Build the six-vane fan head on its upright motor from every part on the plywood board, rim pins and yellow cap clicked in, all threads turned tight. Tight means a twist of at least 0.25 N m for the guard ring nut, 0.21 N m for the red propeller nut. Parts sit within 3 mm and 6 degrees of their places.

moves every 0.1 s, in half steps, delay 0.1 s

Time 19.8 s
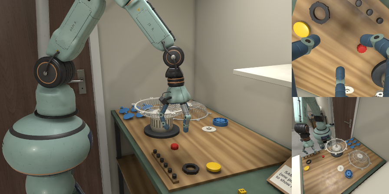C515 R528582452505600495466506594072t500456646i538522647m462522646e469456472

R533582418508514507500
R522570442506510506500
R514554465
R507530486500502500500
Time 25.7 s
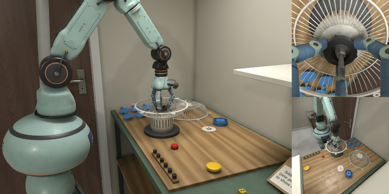C515 R514582526500600500402500481048t500469646i527516646m472517646e463453504

R500502500m527482485
hold
hold
R500500500500544500500
R502500500500588500500
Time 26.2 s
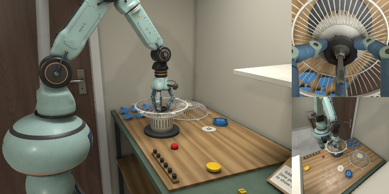C515 R514582526500600500401500484048t500469646i527516646m472517646e463454504

R502502498500604500500
R500500500500604500500
R500500500500602500500
R500502500500604500500
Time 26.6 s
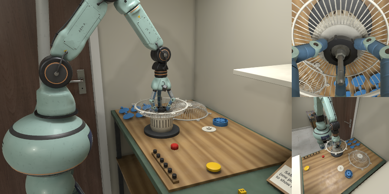C515 R514582526500600500418500557048t500469646i527515646m472517646e463453504

R500500500500604500500
R500500500500606500500
R500502500500604500500
R500502500500604500500
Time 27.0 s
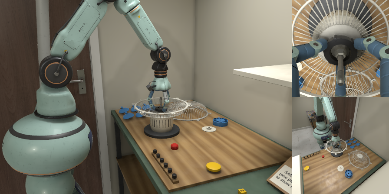C515 R514582526500600501481500598048t500469646i528515646m472517646e463453504

R500500500500606500500
R500500500500606500500
R500502500500604500500
R500502500500604500500
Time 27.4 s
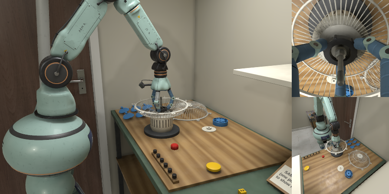C515 R514582526501600501556499583048t500469646i528515646m472517646e463453504

R500500500500606500500
R502500502500604500500
R502502502500604500500i471484485m526481486
R502502500500604500500
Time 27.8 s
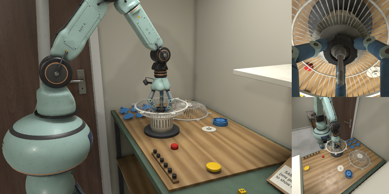C515 R514582526500600500598500519048t500468646i527515646m472517646e463454504

R502500500500604500500
R502500500500602500500
R502502500500604500500
R502502500500604498500
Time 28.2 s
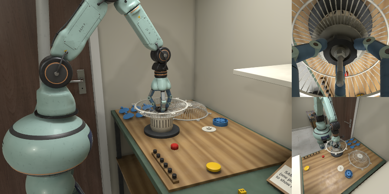C515 R514582526500600501583500444048t500468646i527516646m472516646e463454504

R502500500500604500500
R502500500500606500500
R502502500498604500500
R500502500498604500500i473483486m528483486
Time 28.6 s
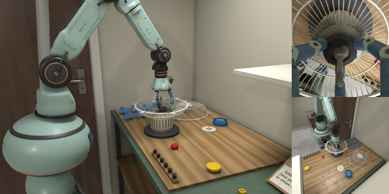C515 R514582526501600500520500402048t500468646i526516646m471516646e463454504

R500500500500604500500
R502502500500604500500
R502502500500604500500
R502500500500596500500
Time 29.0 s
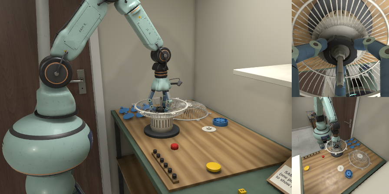C515 R514582526500600500445500416048t500469646i527516646m471516646e463454504

R502500500498562500500
R502500500498522500500
hold
hold
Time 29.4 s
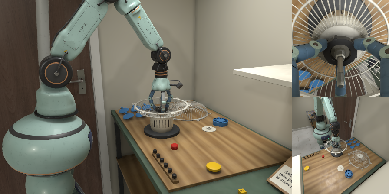C515 R514582526500600500418500443048t500469646i527516646m471517646e463454504

Rt500517494i479487490m522486490
Rt500506499i492495498m508495498
Rt500499500i501500500m499500500
Rt500497500i503501500m498501500
R500500500t500495500i504502500m496502500
R500500500500492500500t500490500i509505500m493504500
R500500500500456500500t500492500i508504500m493504500
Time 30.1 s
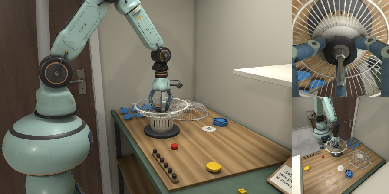C515 R514582526500600500419500442056t500464646i530518646m468519646e463454504

R500500500500418500500i505503500m496502500
R498500500502400500500i502501500
R498500500502398502500
R500500500500394500500
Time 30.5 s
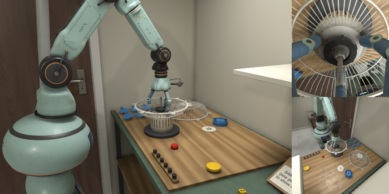C515 R514582526500600500466500406069t500457646i537521646m463521646e463454504

R500498500500396500500
R498498500500398500500
R500500500500396500500
R500500500500396500500
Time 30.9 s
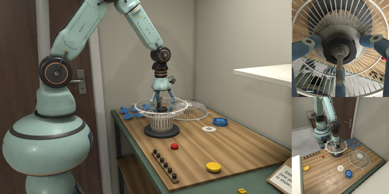C515 R514582526501600500542500409069t500457646i537521646m463521646e463454504

R500500500500396502500
R500500500500396502500
R500500500500396500500
R500500500502396500500
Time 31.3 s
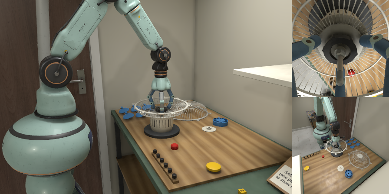C515 R514582526500600500594500466069t500457646i537521646m463521646e463454504

R500500500500396500500
R500500500500396500500
R500500500500398500500
R500500500500396500500
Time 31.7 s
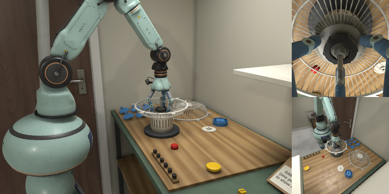C515 R514582526501600500591499542069t500457646i537521646m463521646e463453504

R500500500500396500500
R500500500500396502500
R500500500500396500500
R500500500500398500500
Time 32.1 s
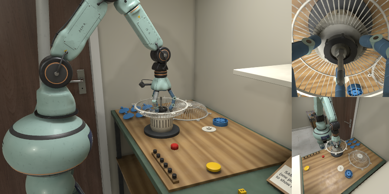C515 R514582526500600500535500594069t500457646i537521646m463521646e463454504

R500500500500396500500
R500502500500396500500
R500500500500394500500
R500500500500394500500
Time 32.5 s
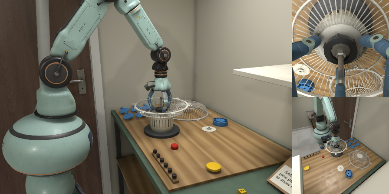C515 R514582526500600500459500591069t500457646i537521646m463521646e463454504

R500500500500398500500
R500500500500396500500
R500500500500396500500
R500500500500396500500
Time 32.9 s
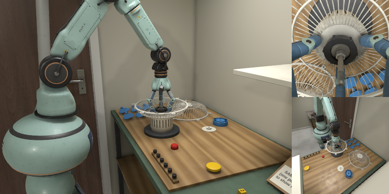C515 R514582526500600500407500536069t500457646i537521646m463521646e463454504

R500500500500404500500
R500500500500438500500
hold
hold
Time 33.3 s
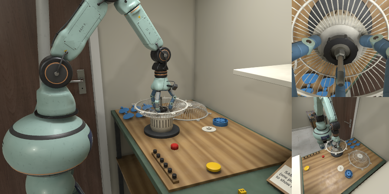C515 R514582526500600500402500480069t500457646i537521646m463521646e463454504

hold
Rt500504500i496498500m504498500
hold
Rt500504500i496497500m504498500
Rt500504500i496497500m504498500
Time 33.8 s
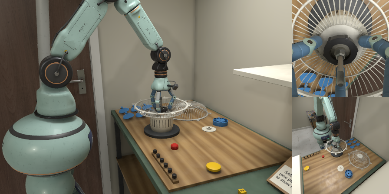C515 R514582526500600500402500481063t500461646i534520646m466520646e463454504

Rt500504500i496497500m504498500
Rt500504500i496498500m504498500
Rt500504500i496498500m504498500
Rt500504500i496498500m504498500
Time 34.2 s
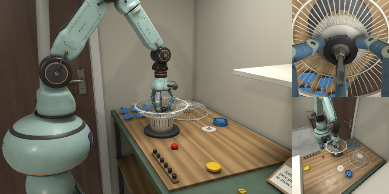C515 R514582526500600500402500481054t500465646i530517647m470518646e463454504

Rt500501500i500501500m499500500
Rt500509498i487493496m512493496
Rt500519493i475486488m525485488
Rt500526489i467480481m534481481
R500500500500522500500
R500498500500564500500i468481482m532482482
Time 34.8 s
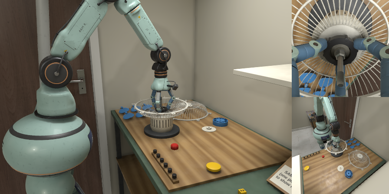C515 R514582526500600500401500487048t500468646i528515646m472517646e463454504

R500498500500594500500m531481483
R500498500500604500500i467483482
R500498500500604500500
R500498500500604500500
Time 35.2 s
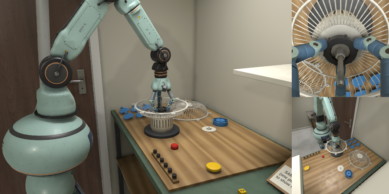C515 R514582526500600500418500557048t500468646i528515646m473517646e463454504

R502498500500606500500
R502498500500606500500
R500498500500606500500
R500498500500604500500
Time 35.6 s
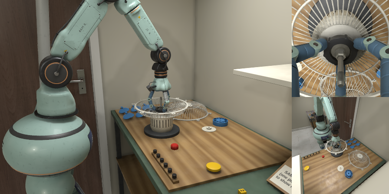C515 R514582526500600500482500598048t500468646i528515646m473517646e463454504

R502498500500606500500
R502498500500606500500
R502496500500604500500
R502496500500604500500
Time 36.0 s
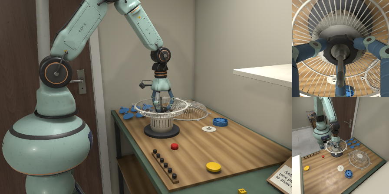C515 R514582526500600501557499582048t500468646i528515646m473517646e463454504

R502496500500604500500
R500496500498604500500
R502496500498606500500
R502496500500606498500
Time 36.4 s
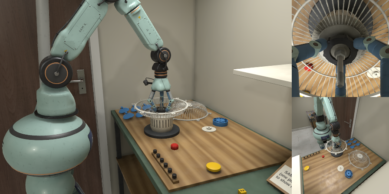C515 R514583526500600500598500518048t500468646i528515646m473516646e463454504

R500496500500604498500
R500496500500606500500
R502496500500602500500
R502496500500604500500
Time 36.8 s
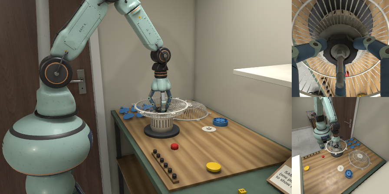C515 R514583526500600500582500443048t500468646i528515646m472516646e463454504

R500496500500604500500
R500496500500604500500
R500496500500604500500
R500494500498604500500
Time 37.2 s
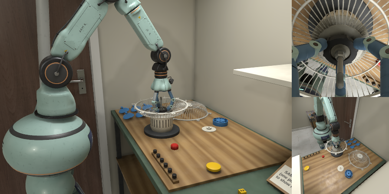C515 R514583526500600501519501402048t500468646i528515646m472516646e463454504

R500494500498606500500
R500496500500604500500
R500494500500604498500
R500494500500604500500
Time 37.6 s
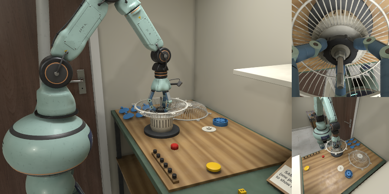C515 R514583526500600500444500417048t500468646i528516646m472516646e463454504

R500494500500580500500
R500494500500540500500
hold
hold
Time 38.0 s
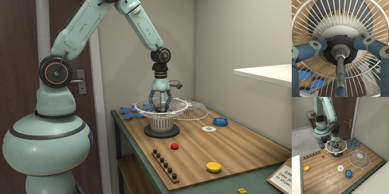C515 R514583526500600500417500444048t500468646i528516646m472517646e463454504

Rt500519492i474487488m524484488
R500492500t500507498i491495497m509494497
Rt500499500i501500500m499501500
Rt500497500i503501500m498502500
Rt500495500i504502500m496502500
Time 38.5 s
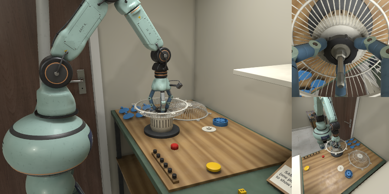C515 R514582526500600501418501443053t500467646i530517647m470518647e463454504

R500498500500492500500t500491501i508505500m493504500
R500504500500456500500i506504500m494503500
R498506500500416500500
R498504500500396500500
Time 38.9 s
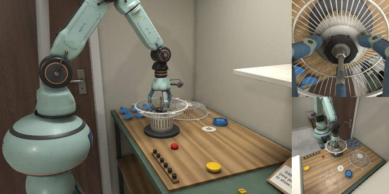C515 R514582526501600501440501420068t500458647i536521647m464521647e463454504

R500502500500392500500
R500502500500392500500
R500502500500394500500
R500500500500392500500
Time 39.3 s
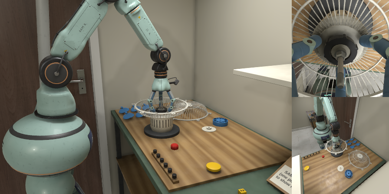C515 R514583526501600500517500402068t500458647i537521647m464521647e463454504

R500500498500392500500
R500500498500392500500
R500500500500394500500
R500500502500392500500
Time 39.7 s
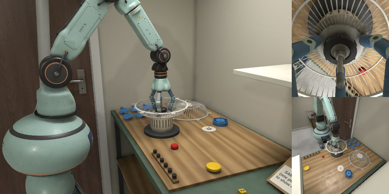C515 R514583526501600500583499444068t500458647i537521647m464521647e463454504

R500500500500392500500
R500500500500390502500
R500500500500390502500
R502500500500392500500
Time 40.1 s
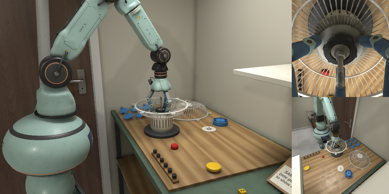C515 R514583526500600500598500522068t500458647i537521647m464521647e463454504

R500500500500390500500
R500500500500392500500
R500500500500394500500
R500500500500392500500
